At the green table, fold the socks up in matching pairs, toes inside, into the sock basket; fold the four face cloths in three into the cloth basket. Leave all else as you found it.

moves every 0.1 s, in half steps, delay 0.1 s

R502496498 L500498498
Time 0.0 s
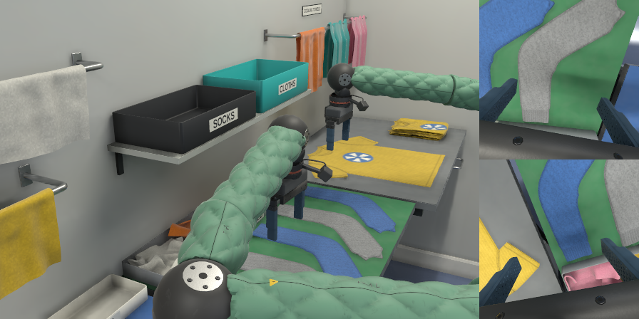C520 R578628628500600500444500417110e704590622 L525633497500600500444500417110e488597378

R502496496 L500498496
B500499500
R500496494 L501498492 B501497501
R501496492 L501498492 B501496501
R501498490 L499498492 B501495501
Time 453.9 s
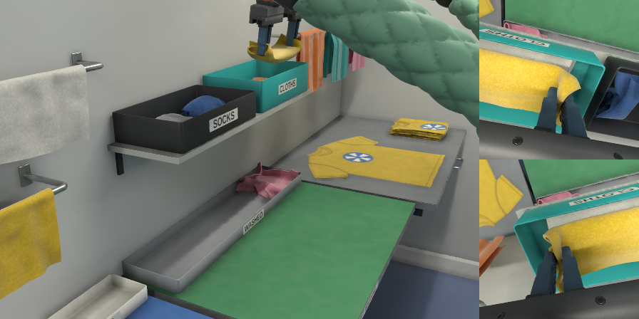C520 R537549636487599506452499412010e669508656 L514549593489599509451502413008e526497460

R452522526504500502500 L450522522
R462530521 L459530515500500504500
R469536517504500504500 L467536513500500504500
R473540514 L469540511500500504500
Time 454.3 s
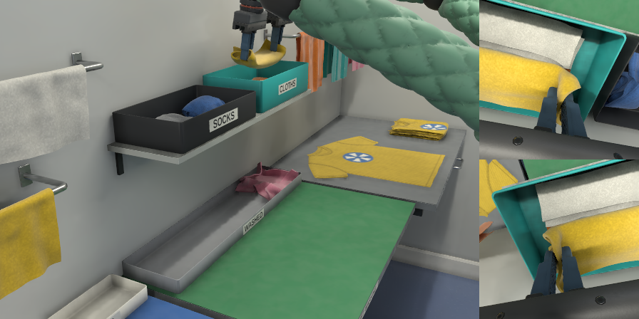C520 R526554642486599507452500412010e660510654 L503554599487599508452501412008e525502467

R475540516e461522495 L471542508500500504500e493536537
R475538514 L475538508e495532535
R485522507 L482524503
R496506502
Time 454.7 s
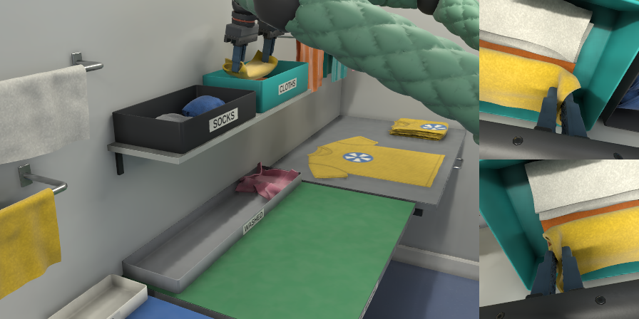C520 R520563645485599508452500412010e655513654 L497563602485598509452501412008e524507470

L500496494
hold
hold
hold
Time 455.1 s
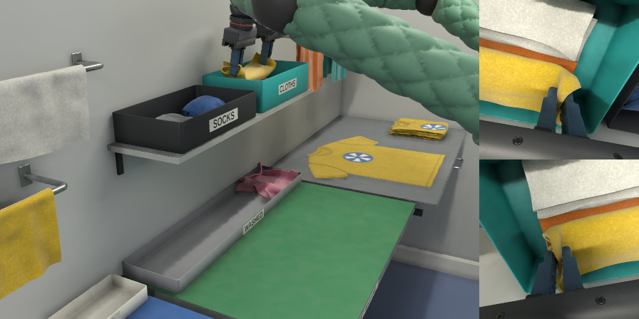C520 R520565646485598508452500412010e655513655 L496564602485598509452501412008e523508470

hold
R500514500 L498514496
R500530500 L498530496
R500538502 L496538496
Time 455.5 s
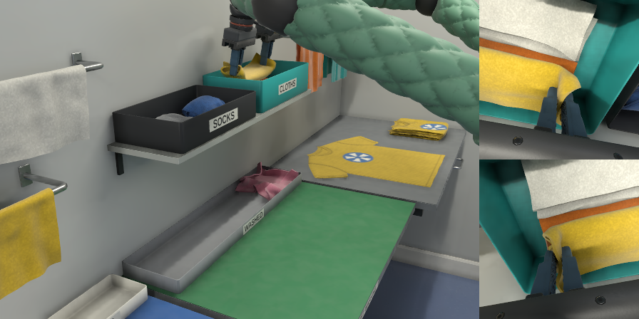C520 R519566646485598508452500412010e655514655 L496566602485598509452501412008e523508471

R500534502 L496536496
R500528500 L498530494e498524520
R502526498 L499524492
R504522498e482516499 L500520494
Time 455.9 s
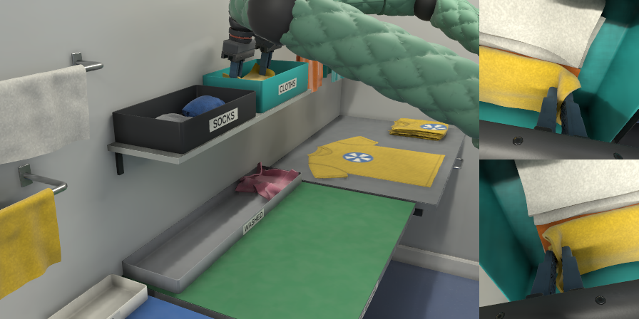C520 R519574646485598508452500412010e654517656 L495574603485598509452501412008e521512471

R504518500e482512497 L500518494
R502510500 L500510494
hold
L500498494
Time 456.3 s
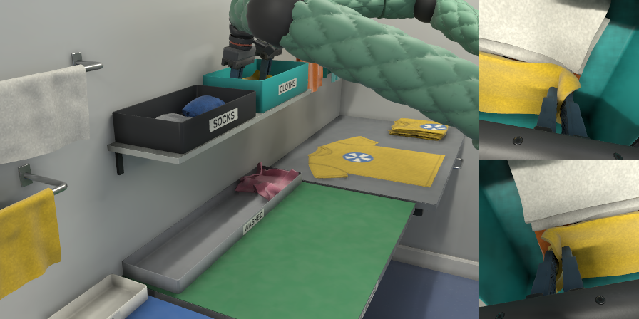C520 R519578646485598508452500412010e654519656 L495578603485598509452501412008e521514471

hold
R504496500502502500540 L500498494498500502540
L500498494498500502540
L500498494498500500540
L502496496500500500525
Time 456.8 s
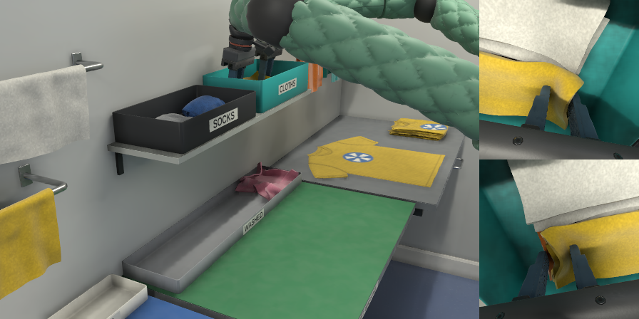C520 R519578646485598509451500413040e654519656 L495578602484598509452500412036e521514471

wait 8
L502496496
hold
R502496496
hold
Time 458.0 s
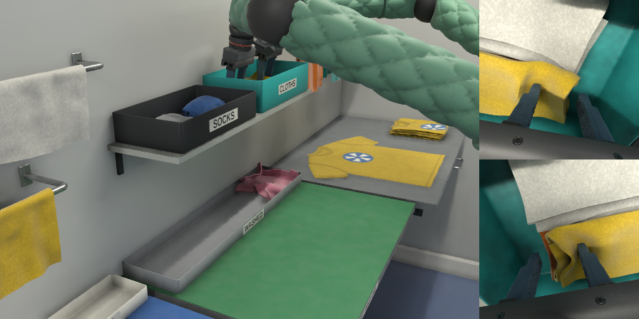C520 R519578646485598509451501413050e654518656 L495578602484598509452500412050e521513471

hold
R502482496 L502482496
R502466496 L502468494
R504456496 L503458492
R508456495 L507454491
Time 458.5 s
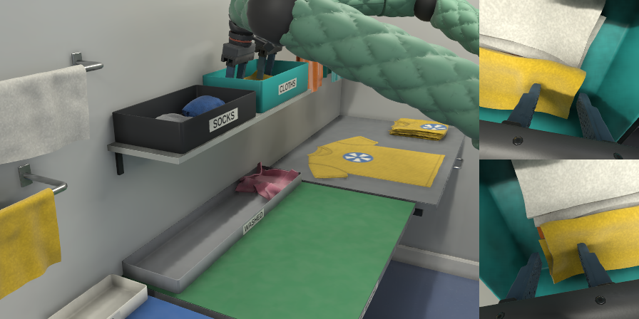C520 R519574646485598509451501413050e654518656 L495574602484598509452500412050e521512470

R513448491e493488493 L513448491e509488515
R519442486e497484492 L519444486e511482511
R527440484e502484494 L525442484
R533444481e506490498 L530442479
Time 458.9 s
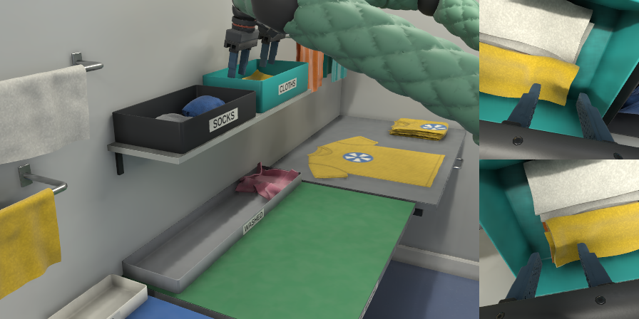C520 R522564645485598509451501413050e657513655 L498564600484598509452500412050e523507469

R538452475e512490499 L538454475
R548464470e522496504 L548462470
R554472468e527498506 L556472467
R554476470e525500506 L554476470
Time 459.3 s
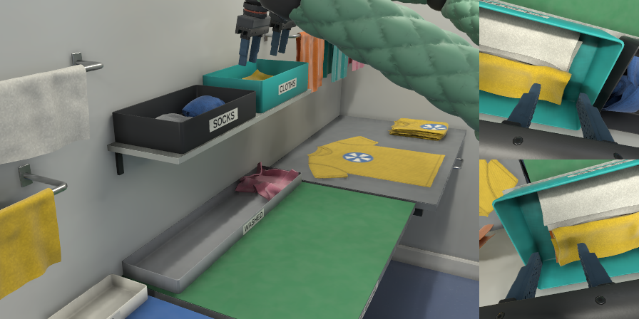C520 R531555640484598509451501413050e664510656 L506555595484598509452500412050e525501464

R534484479e508502503 L534486479
R511494489
hold
L498500498
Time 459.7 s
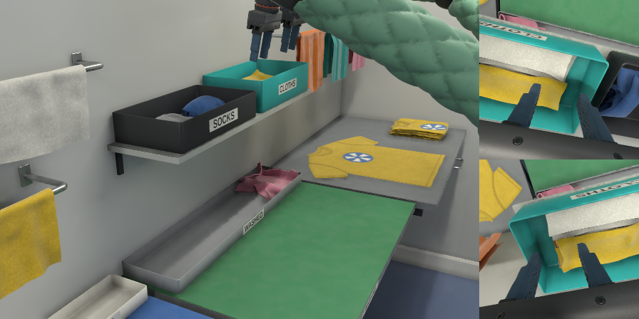C520 R537553637485598509451501413050e669509657 L512553592484598509452500412050e526498460

R502496498
hold
R506492496 L505492494
R506492496 L505492494
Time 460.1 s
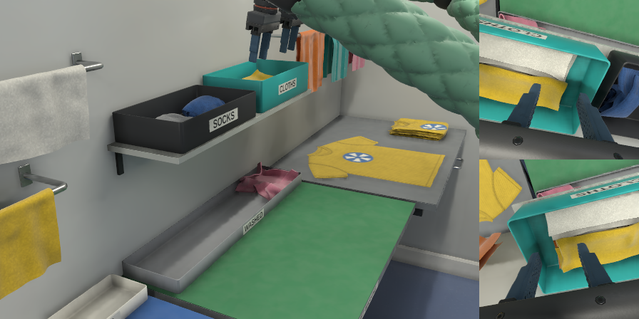C520 R536553637485598509451501413050e669509657 L512553592484598509452500412050e526498460

R504494496 L504496496
hold
hold
hold
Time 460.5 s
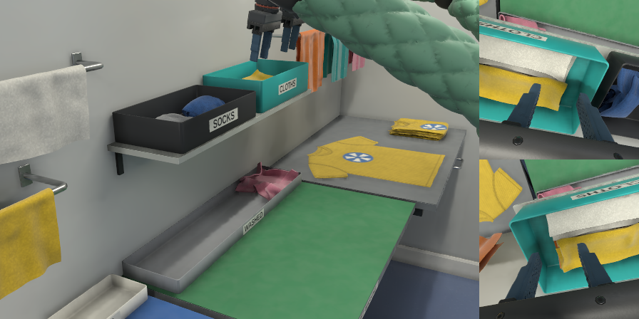C520 R537553637485598509451501413050e670509657 L513553592484598509452500412050e526498459

R538496479500500502493 L536496473502500500493
R575496460502500504500e551510516 L572498450504500502500
R594494450502500506500e566510517 L591496438
R594496450502498506493e557512513 L591494438504500502493
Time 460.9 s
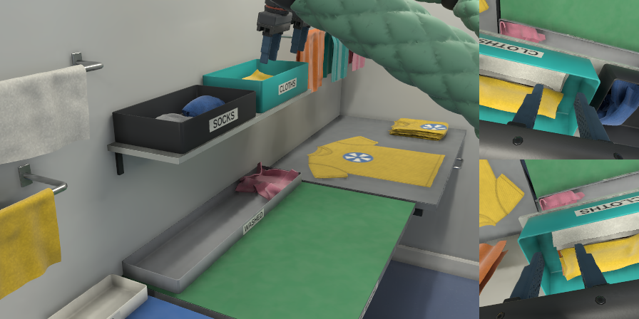C520 R546553632483598510451501413043e676510658 L521553586484598511452501412043e525496454

R587506457502500504500e553518514 L582502443504500500500
R571520464502500502493e547522514 L568512452504502500493
R550544476500500502500e533530515 L547528464504502500500
R535568487500500504493e523538516 L530540475504500500495
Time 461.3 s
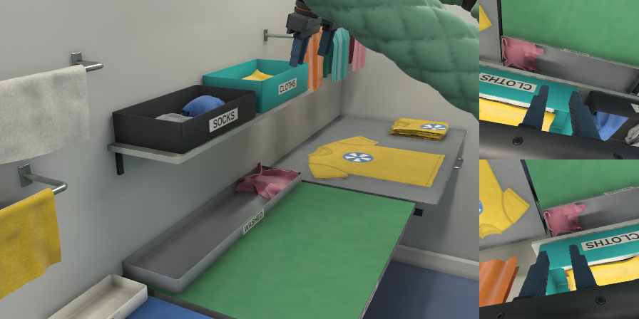C520 R563556624479597512452501412029e691512661 L538555575482597514451503413029e526492444

R526584494502500504500e515542517 L519552482504500498500
R520586496502500504500e511540515 L515552487504500500500
R518588497502500506500e509542515 L515554485504502500500
R520590498502500506500e507542513 L515554485504502500500
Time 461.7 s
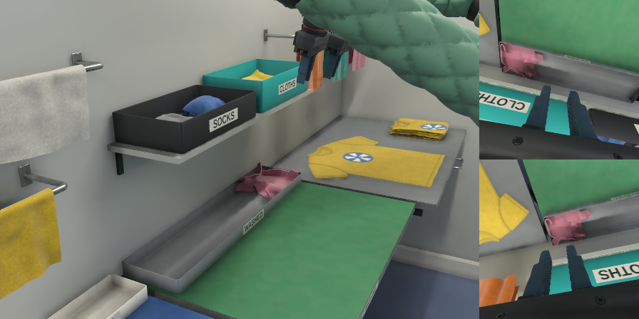C520 R568574623476596513452500413022e697520664 L542566573482597517451506413024e524495441

R516588499504500506500 L513554485504502500500
R512590501504500506500 L511552487504502502500e486528505
R500588506505500508500 L507552487504506502500e486528505
R493584513505500510500 L505548490502510500500e485530507
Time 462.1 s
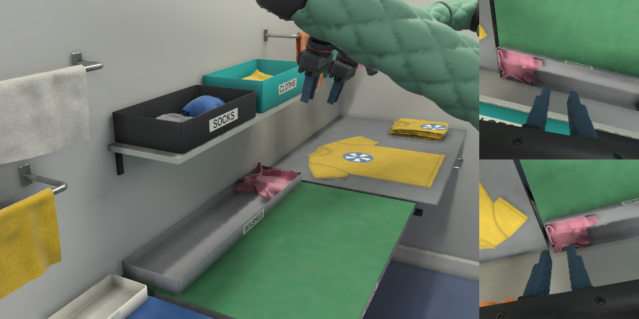C520 R571594624472595516452501413022e700528667 L544578570482596520449508414024e521500439

R487584517505500510500 L503546490502514500500
R485584517505500510500 L503546490500514502500
R483584517507500511500e481532508 L503546488500514502500
R481582518507500511500e474532506 L505546488500516502500
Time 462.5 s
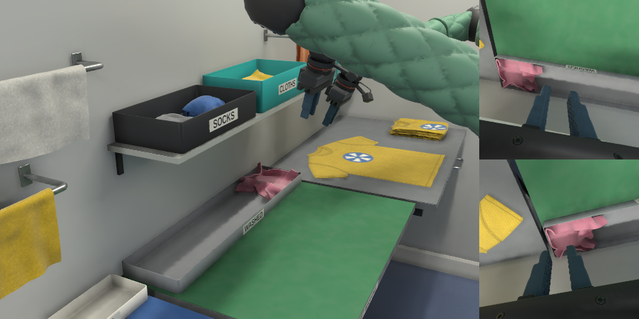C520 R568612628466592519451500413022e699536669 L545588569484596522441508419024e519505439

R479578518505500510500e472532506 L503544488502516500500
R476578520505500510500e466530505 L503546488502516500500
R466580527 L501550484502518500500
R455574534502500504500 L499552482504522500500
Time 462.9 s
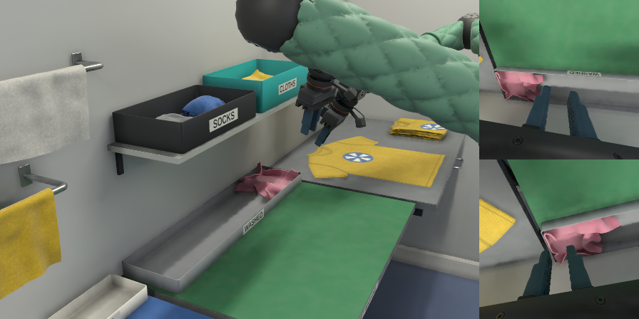C520 R563630633460589523451500413022e695542670 L545598567486596524432509427024e516511437

R447576538 L496556480504524498500e479550486
R447568536 L498552480504524498500
R468540523 L501530486
L501510492500506500500
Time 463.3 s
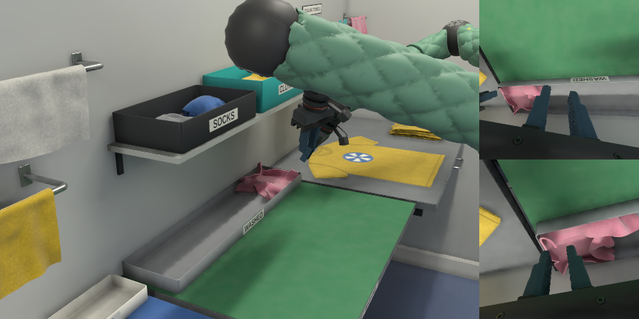C520 R552645641459588523451500413022e685548671 L544610563492596528421511439024e512519433

R502494500 L504496498
L504494498500500500500
hold
hold
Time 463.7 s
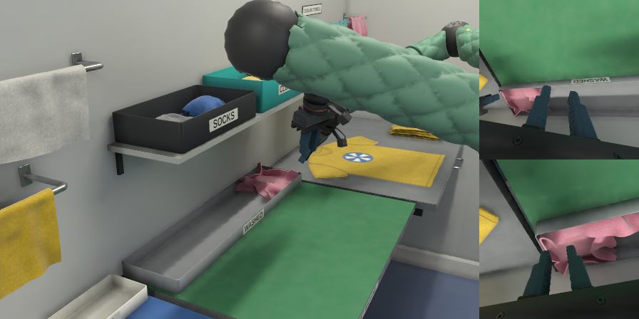C520 R552645641459588523451500413022e684549671 L545610563492596528421511440024e511521433

R498500496 L498500498
R496500498 L496502498
R496500498 L496500498
L498498498
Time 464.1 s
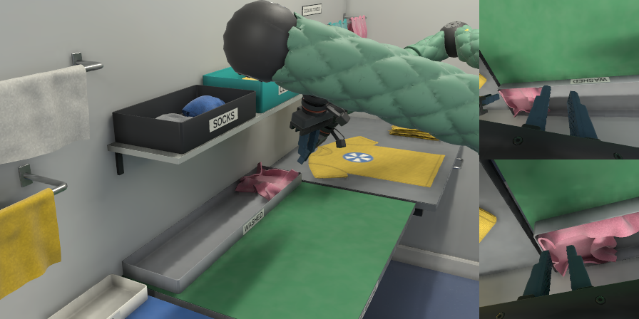C520 R551646641459588523451500413022e683549671 L544611563492596528421511440024e511521432

hold
hold
R497510508506496505496
R492526519511492509500e492532503
R490534523511492511500e498552504
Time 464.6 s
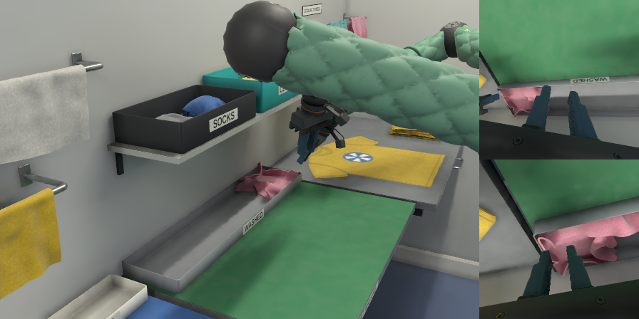C520 R550647642458587524452501412022e683550671 L543611563492596528421511440024e511521432

R488532521511494511500
R487528517509496507500
R485522511504496506500
R487520507
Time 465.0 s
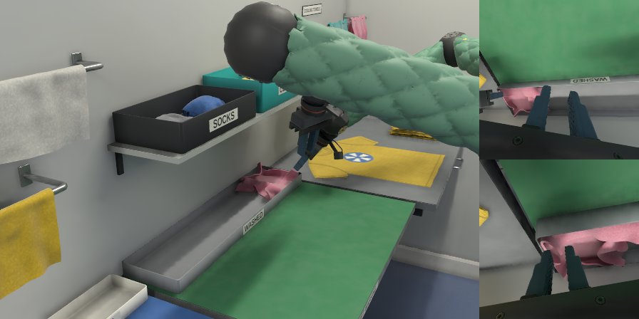C520 R548655647451582528456504410018e683558671 L543611564492596528421511440024e511522432

R487522507
R484522505
R486522505
R492512503
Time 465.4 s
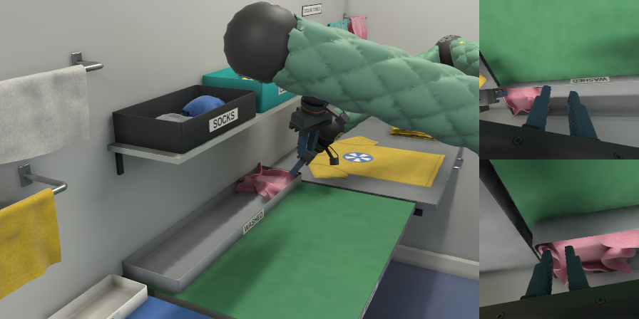C520 R545660649449582528457504410018e681560671 L543611563492596528421511440024e511522432

R498502500
hold
hold
hold
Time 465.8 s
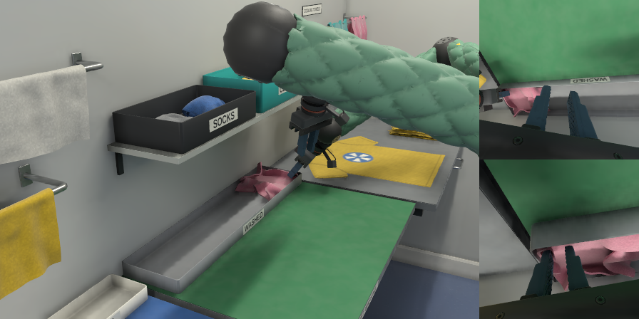C520 R543662650449582528457504410018e679561671 L543611563492596528421511440024e511522432

hold
R502496498
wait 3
R502496498500500500493
hold
hold
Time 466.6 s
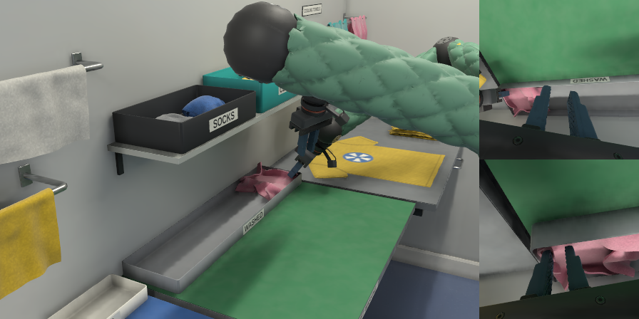C520 R543662650449582528457504410018e679561671 L543611563492596528421511440024e511522432

R502496496502500500494
R502496496502500500496
R502496498500500500497
hold
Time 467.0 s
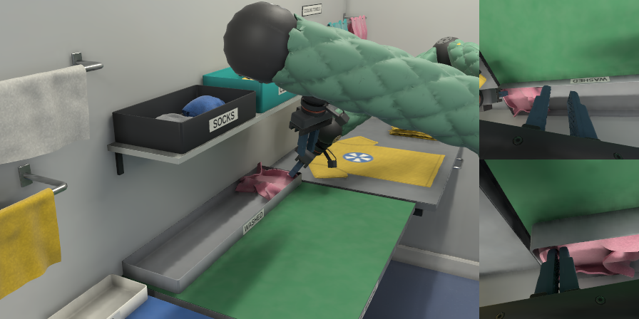C520 R544662649449582528457505410000e679561671 L543611563492596528421511440024e511522432

hold
R500498496
hold
hold
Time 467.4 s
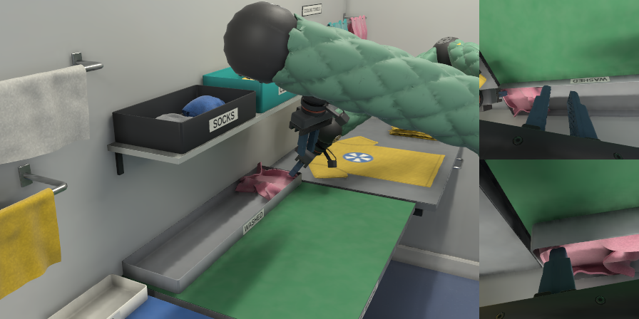C520 R543662650449582528457504410000e679561671 L543611563492596528421511440024e511522432

hold
hold
hold
hold
hold
hold
hold
hold
hold
R502496498
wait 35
R505486494500500500520e490490499
R513476491
R515472491
R515478491
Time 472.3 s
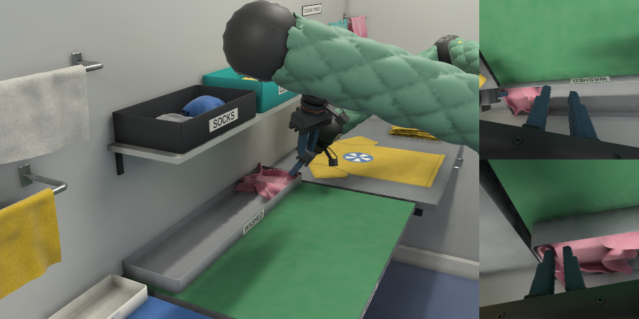C520 R545660649449582528457504410020e681559671 L543611564492596528421511440024e511521432

R509482493
R504490496
hold
hold
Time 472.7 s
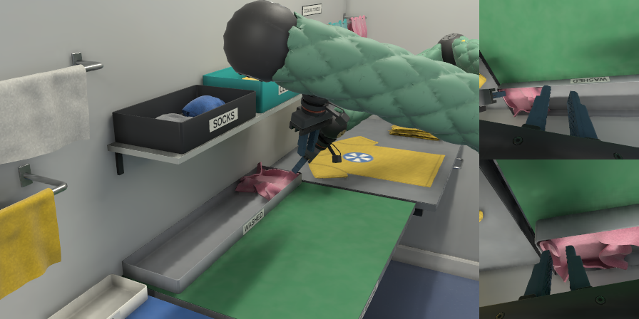C520 R547657648449582528457504410020e683559672 L543611563492596528421511440024e511521432

hold
hold
R494498504493502489497
R489498511488504479500
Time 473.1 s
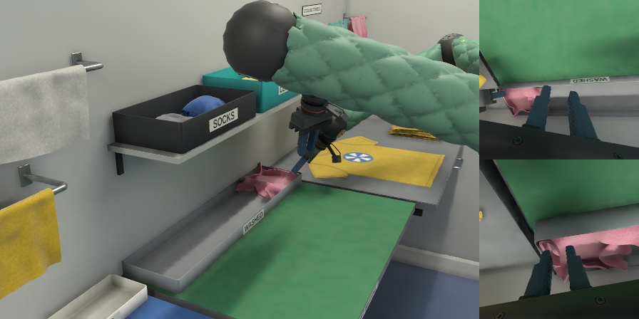C520 R547657648450582527457504410020e683559672 L543611563492596528421511440024e511521432

R483498509486504475500
R485500507486504477500
R489504507491502485500e457490491
R492508505495502492500
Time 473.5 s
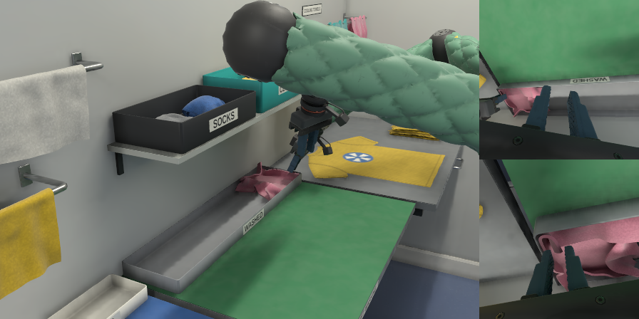C520 R543658651465592520455502411017e675555670 L543611563492596528421511440024e511521432

R494514502
R496514500
R498510500
R500502500500500500500
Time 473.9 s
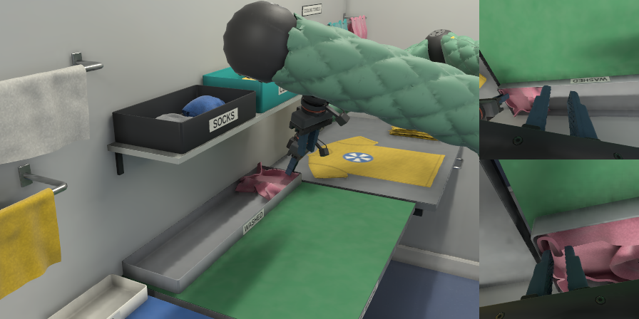C520 R542661652467593519454502411017e671555669 L543611563492596528421511440024e511521432

R500496498
hold
hold
hold
R502500500508504497500
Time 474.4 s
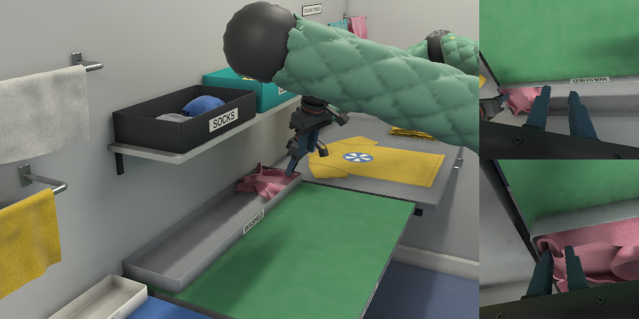C520 R542661652467593519454502411017e671555669 L543611563492596528421511440024e511521432

R504502500513508493500
R502502498517512491500
R502502498517512491500
R502502498519512490500
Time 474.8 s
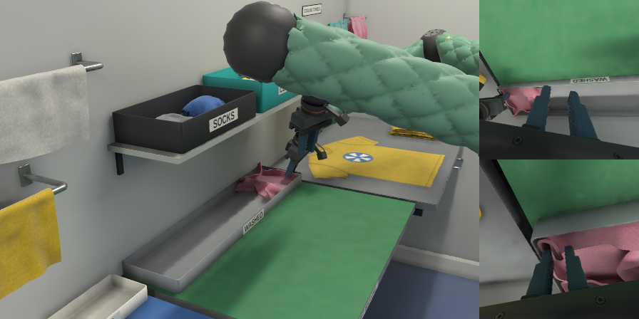C520 R542662652473592529449512415017e667555668 L543611563492596528421511440024e511521432

R504502500517510493500
R502500500512506495500e469512492
hold
R502496498
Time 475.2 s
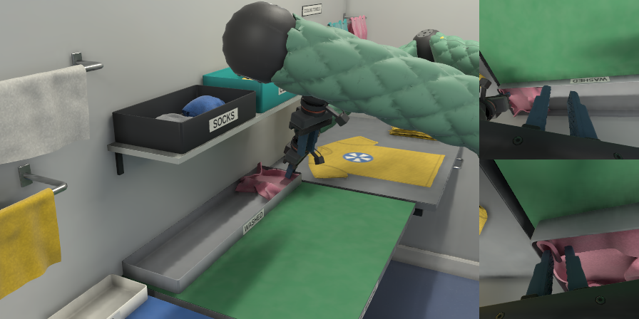C520 R542663652479590539445523419017e661554667 L543611563492596528421511440024e511521433

hold
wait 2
R500496498500500500493
hold
hold
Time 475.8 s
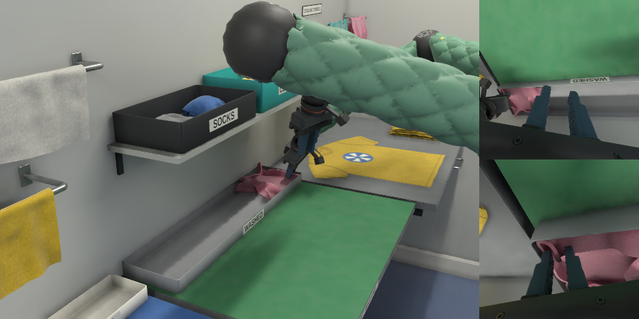C520 R542663652479590539445523419017e660555667 L543611563492596528421511440024e511521432

hold
R502496498500500500497
hold
R502496498500500500497
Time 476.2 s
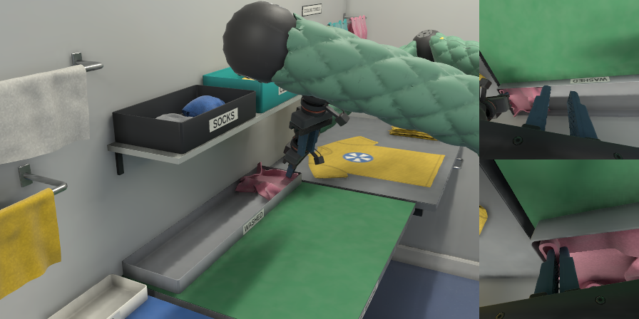C520 R542663652479590539445523419004e660555667 L543611563492596528421511440024e511521432

hold
hold
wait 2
R500498496502500500504
hold
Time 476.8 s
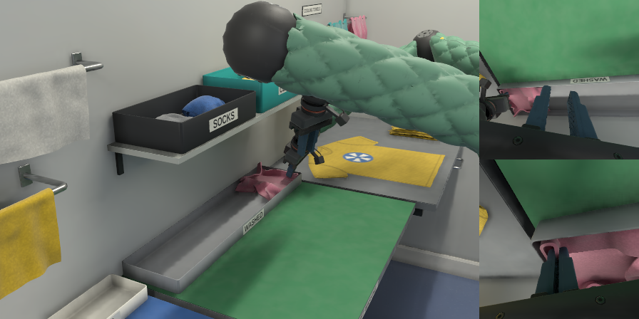C520 R542663652479590539445522419002e661555667 L543611563492596528421511440024e511521432

R502496498500500500500
hold
R502496498
hold
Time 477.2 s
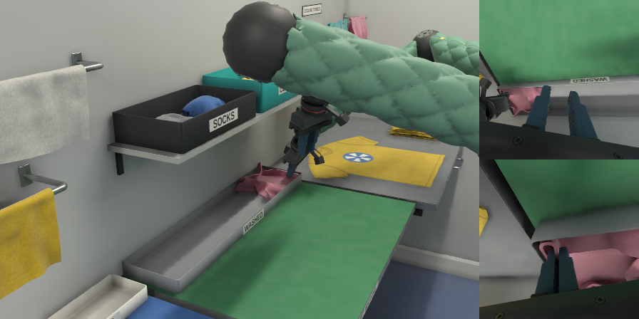C520 R542663652479590539445523419002e661555667 L543611563492596528421511440024e511521432

hold
R502478494500498506500 L503504490505498508500
R505460492499498514500 L505510484509496515500
R509450487499498516500 L508512481511496517500
R513454483497498516500 L510512481511496517500e498502500
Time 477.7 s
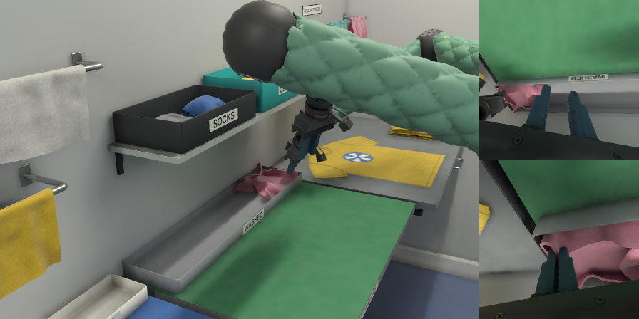C520 R543659652474588539445519419002e664554668 L544613562485594532421508439024e511521432

R518460470495502514500 L510518479511496517500e496508500
R525466462493508513500 L512522479513498515500e494518498
R528468454491512511500 L516526479513498515500
R530468449489514511500 L516524479513498513500
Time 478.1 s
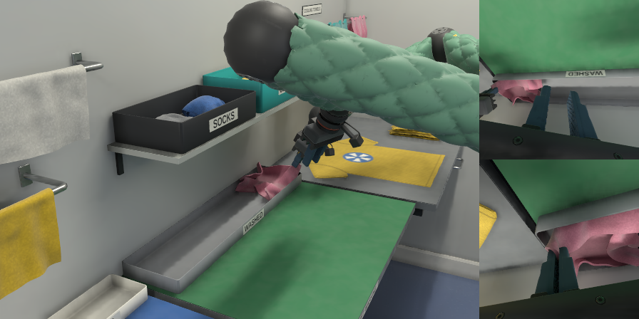C520 R547651645466587537440510420002e673553670 L546617558474588540422505438024e511521430

R530468449489514509500e514502503 L518524480513498513500
R530466449489516509500e510494501 L518522480513500513500
R524462448488522505500 L521520482513500513500
R520460448488528503500 L519518486513500511500
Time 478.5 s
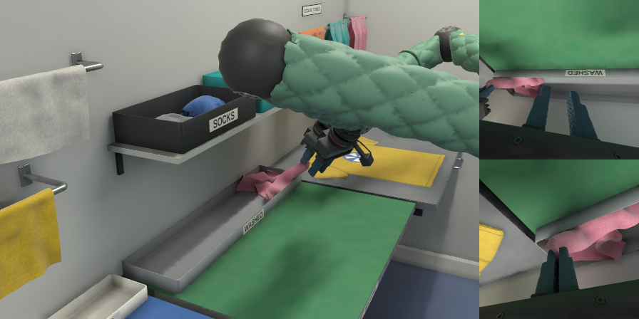C520 R553644635464587533432500427002e678553670 L550622554465581547422503438024e509527429

R516458447490530499500 L519520486511498511500
R514456447490532499500 L519520486511498511500
R514456447488532497500 L519518488511500509500e493536513
R514456447488532497500 L519518488511500509500e493534513
